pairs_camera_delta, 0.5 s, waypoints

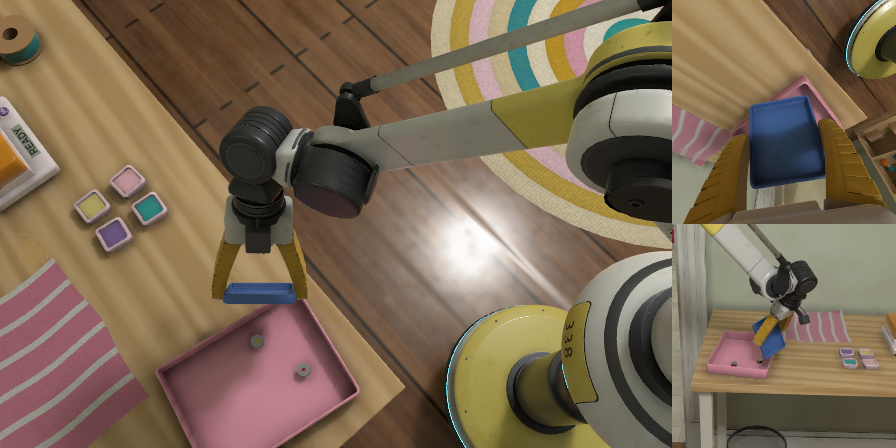R -111 101 854, -7 75 66, 100 1 10, 96. Camera 964, 0 -35 -94

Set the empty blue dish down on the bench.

position x=-37 y=-67 z=+41 rotation rx=+31.5 ry=-9.1 rz=-6.3 grip=-12
